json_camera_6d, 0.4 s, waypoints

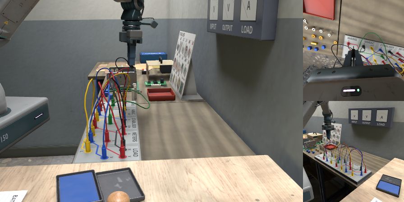R -78 -150 1165, -3 97 23, 37 23 -90, 10. Base. Camera 354, -1 -96 -26
{"arm": {"position": [-0.078, -0.150, 1.165], "rotation": [0.928, -0.057, 0.368, 0.371, 0.230, -0.900], "gripper": 0.010}, "base": [0.000, 0.000, 0.000]}

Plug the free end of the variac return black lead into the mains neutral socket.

{"arm": {"position": [-0.147, -0.086, 1.212], "rotation": [0.752, 0.376, 0.542, 0.498, 0.214, -0.840], "gripper": 0.000}, "base": [0.000, 0.000, 0.000]}
